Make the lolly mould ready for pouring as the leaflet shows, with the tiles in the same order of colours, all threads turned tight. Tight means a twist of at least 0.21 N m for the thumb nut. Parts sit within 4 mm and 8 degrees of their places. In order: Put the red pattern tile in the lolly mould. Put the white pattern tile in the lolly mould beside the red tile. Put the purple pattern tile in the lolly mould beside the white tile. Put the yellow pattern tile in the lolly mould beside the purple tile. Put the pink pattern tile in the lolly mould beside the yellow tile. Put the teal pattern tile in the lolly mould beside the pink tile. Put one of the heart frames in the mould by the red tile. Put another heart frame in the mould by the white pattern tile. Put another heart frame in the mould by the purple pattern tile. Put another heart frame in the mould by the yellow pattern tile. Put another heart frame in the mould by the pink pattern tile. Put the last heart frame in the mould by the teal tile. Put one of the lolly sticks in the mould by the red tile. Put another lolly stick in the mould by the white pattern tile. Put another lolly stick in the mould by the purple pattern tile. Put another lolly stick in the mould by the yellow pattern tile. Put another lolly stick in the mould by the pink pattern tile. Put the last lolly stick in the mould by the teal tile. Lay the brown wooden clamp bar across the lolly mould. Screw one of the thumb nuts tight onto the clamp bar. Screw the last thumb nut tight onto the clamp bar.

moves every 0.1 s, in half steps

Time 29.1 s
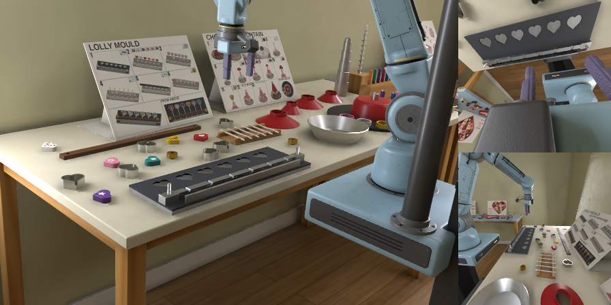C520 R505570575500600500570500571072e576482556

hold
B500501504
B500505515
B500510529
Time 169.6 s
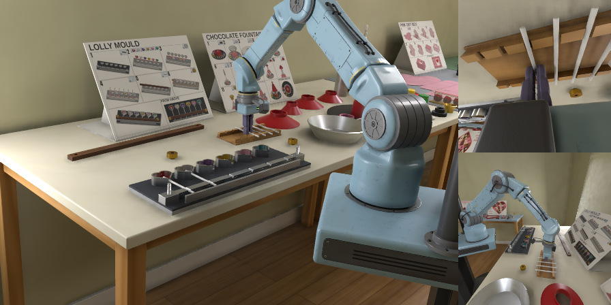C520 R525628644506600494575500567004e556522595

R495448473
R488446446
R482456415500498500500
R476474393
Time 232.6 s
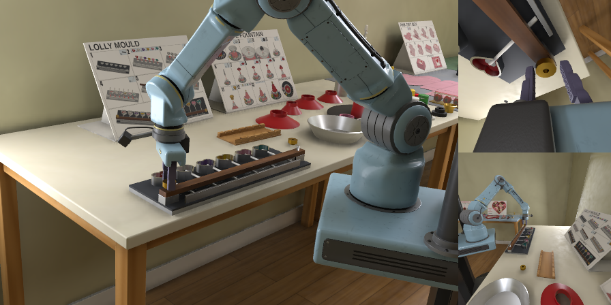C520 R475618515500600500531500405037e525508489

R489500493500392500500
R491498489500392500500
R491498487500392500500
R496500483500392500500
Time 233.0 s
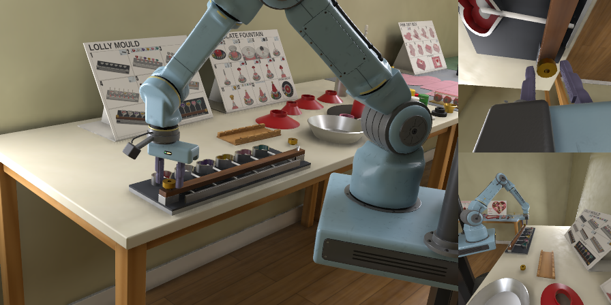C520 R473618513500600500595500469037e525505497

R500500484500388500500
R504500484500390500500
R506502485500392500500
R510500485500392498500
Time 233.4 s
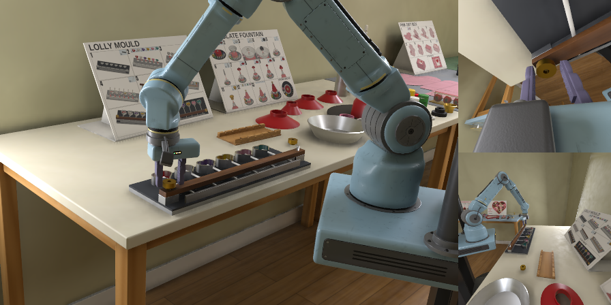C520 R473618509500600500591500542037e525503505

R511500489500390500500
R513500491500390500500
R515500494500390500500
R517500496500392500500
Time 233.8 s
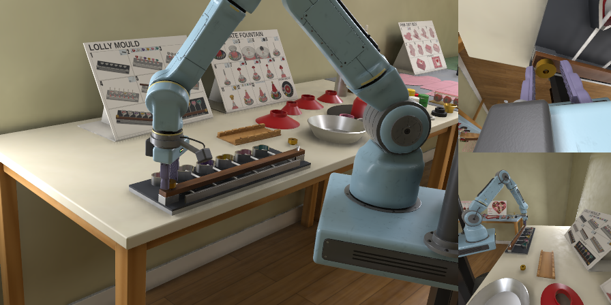C520 R475618507500600501529499596037e526502513

R516500502500390500500
R515500506500390500500
R513500508500392500500
R511500509500392500500
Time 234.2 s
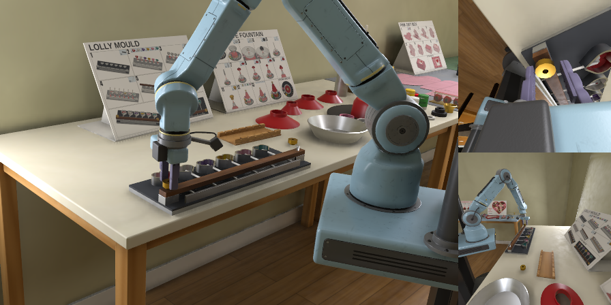C520 R479618508500600501448499585037e526501522

R511500511500390500500
R508500515500390500500
R504500517500390500500
R500502516500390498500
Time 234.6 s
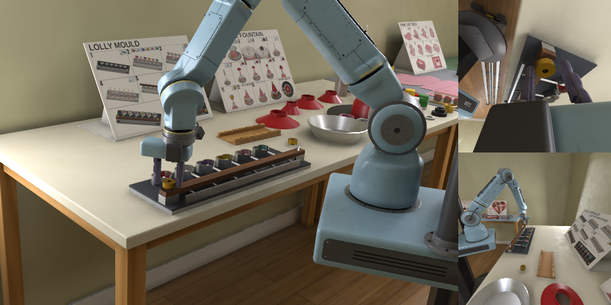C520 R481618511499600501400499507037e527502532

R498500516500392498500
R494500513498392500500
R492500513498396500500
R489500511500398500500
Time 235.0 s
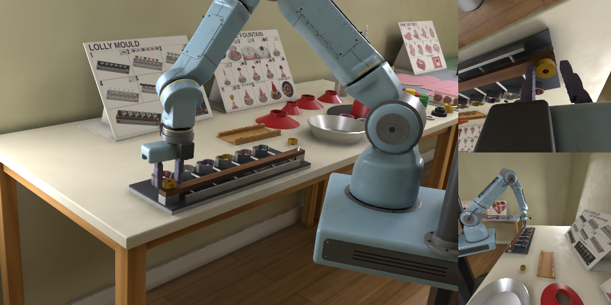C520 R480618514500600500427500432037e526506543

R487502509500398500500e493536564
R487502507498404500500e492544570
R489500507498418500500e494536554
R492498497500440500500e495522526
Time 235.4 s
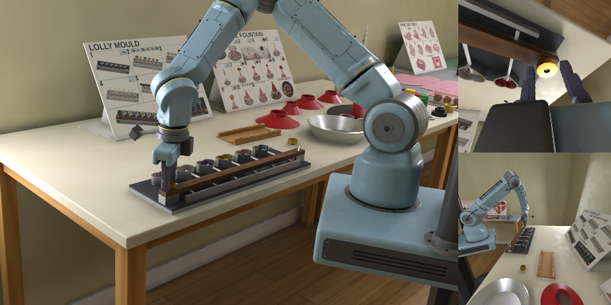C520 R477618515500600499489499401037e525513555

R495500493500468500500e495512507
R499502494500488500500
hold
R500500498
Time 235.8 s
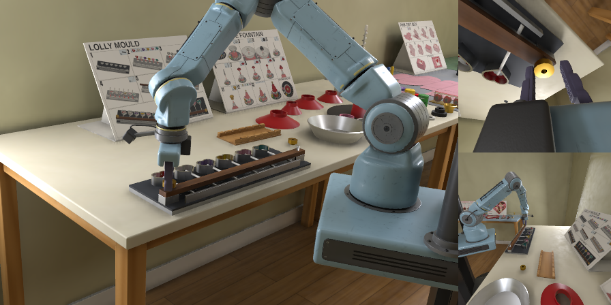C520 R476618515500600499504499400037e524514556

hold
R500500498500500500485
hold
hold
hold
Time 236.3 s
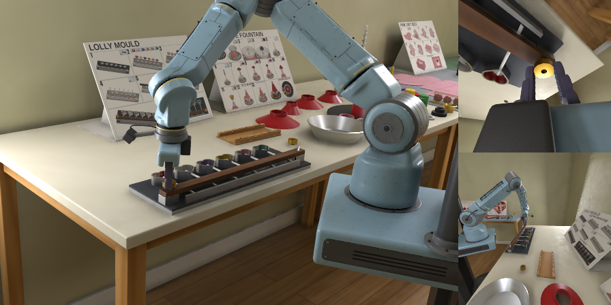C520 R476618515500600500504500400028e524514556

hold
R502500498500518500493
R504500498500544500500
R508500497500570500504e504472462
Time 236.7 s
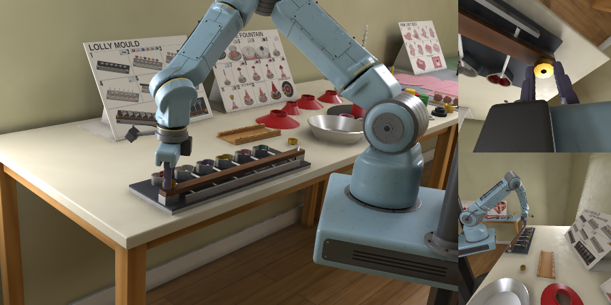C520 R477618514500600500494500400027e524513555

R509500495500590500500e505458436
R509500493500600500500e505464440
R507500491500602500500
R505500491500606500500
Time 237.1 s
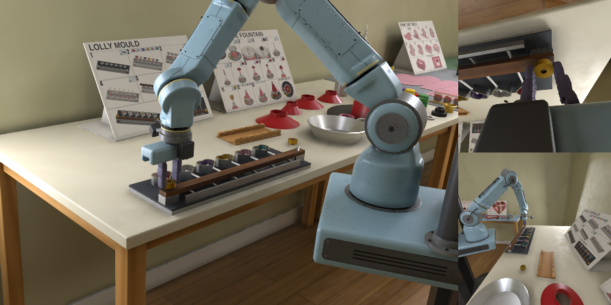C520 R479618513500600500425500434027e525506543

R503500488500606500500
R501500488500608500500
R500500486500610500500
R495500487502610500500
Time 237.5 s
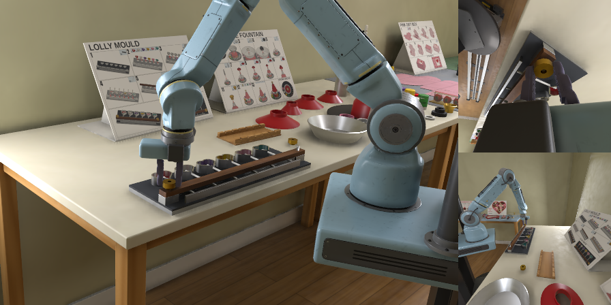C520 R480618511500600500400500498027e526503534

R493500487502608500500
R491500489500610500500
R489500491500610500500
R487500494500608500500
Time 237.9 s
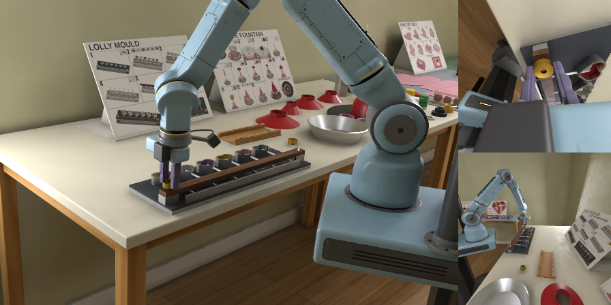C520 R479618508500600500440500580027e526501523

R486500496500606500500
R486500498500606500500
R486500500500608500500
R485500504500610500500
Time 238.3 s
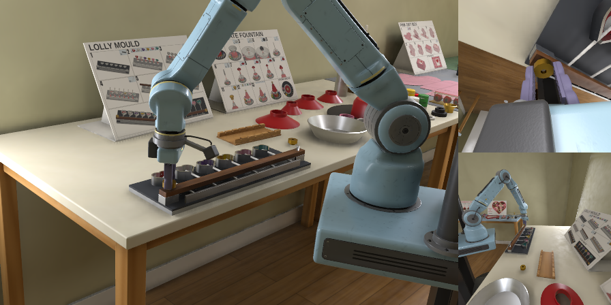C520 R476618508500600500517500599027e525502514

R487500507500610500500
R489500509500608500500
R491500511500610498500
R493500511500610498500
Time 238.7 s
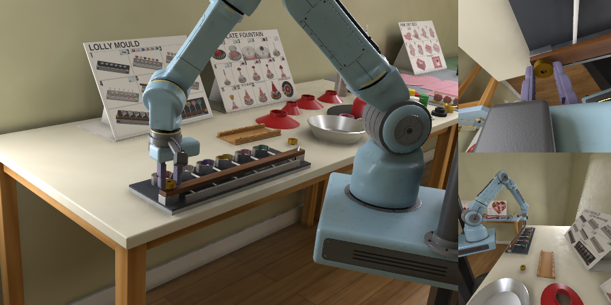C520 R474618509500600500584500554027e525503506

R496500514500608500500
R498500514500608500500
R500500514500608498500
R503500512500608498500
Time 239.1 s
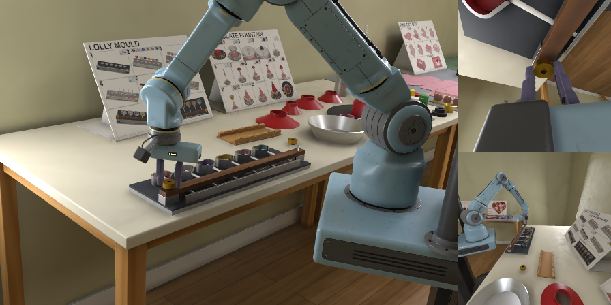C520 R474618512500600499596500474027e525505498

R505500511500606498500
R507500509500606500500
R509500507500608500500
R509500505500610500500
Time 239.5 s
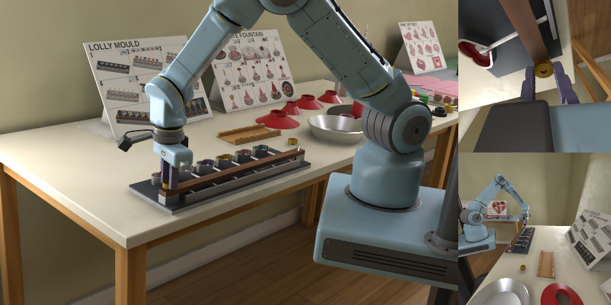C520 R475618514500600499555499417027e526507489

R510500503500606498500
R510500499500608498500e503520454
R510500497500610500500
R507500495500590500500
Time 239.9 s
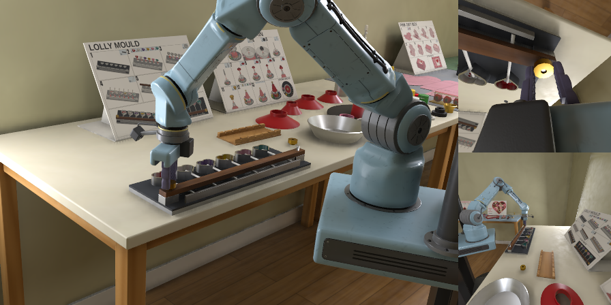C520 R478618514500600499466499406027e527511479

R502500496500550500500
R500500498500526500500
R498500498500520500500
R498500498500520500500
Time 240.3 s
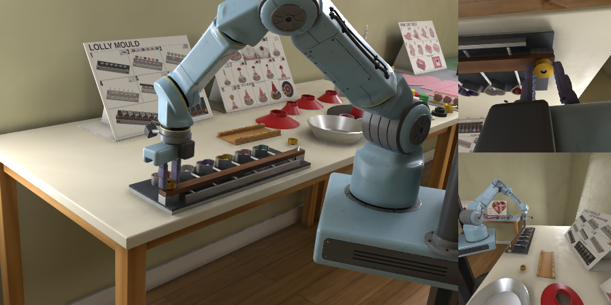C520 R479618514500600499440499420027e527514474

R498500498500518500500e502512482
R498500498500514500500
hold
R496500500500500500510
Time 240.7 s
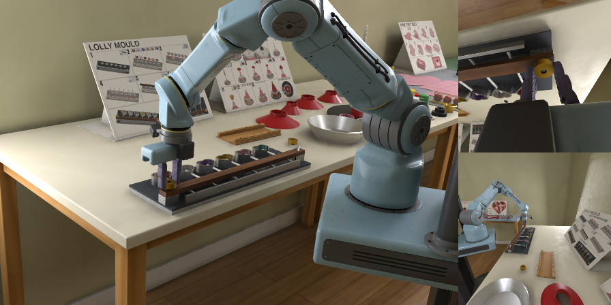C520 R479618514500600499432499427027e527516472

hold
hold
hold
hold
hold
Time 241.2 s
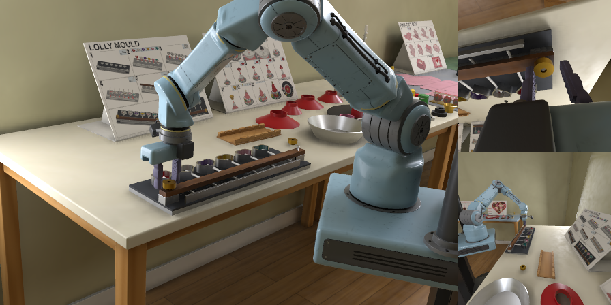C520 R479618514500600500432500427037e527516472

R500500500500492502500
R500500502500482502500
R497500506500452500500
R493502507500422500500
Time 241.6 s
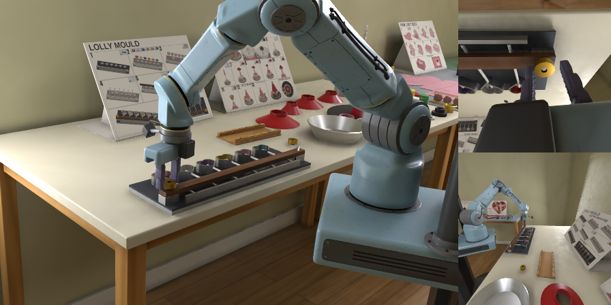C520 R479618514499600500446499416037e527514474

R489502507500404500500
R485500504500394500500
R484498500500388500500
R484498496500390500500
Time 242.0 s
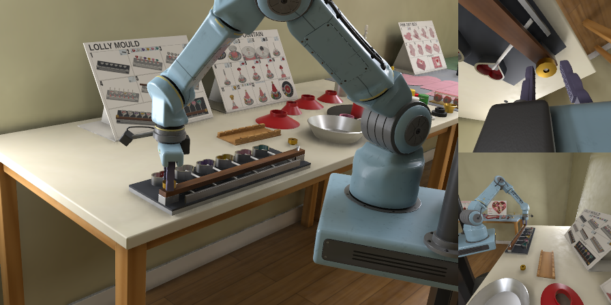C520 R476618515500600499522499402037e526509486

R487500492500390500500
R487500490500390500500
R491500487500388500500
R494500485500388500500
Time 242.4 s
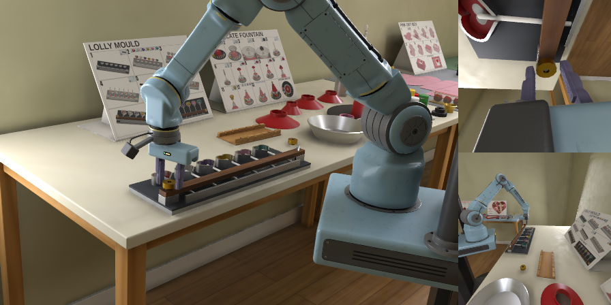C520 R473618513500600500588500452037e525506495

R496500485500390500500
R498500484500388500500
R504500484500390500500
R508500485500392500500
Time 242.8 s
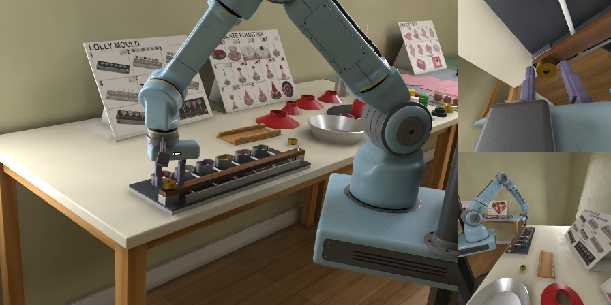C520 R473618509500600500589500545037e525504503

R510500487500392500500
R511500489500390500500
R513500491500390500500
R515500494500390500500
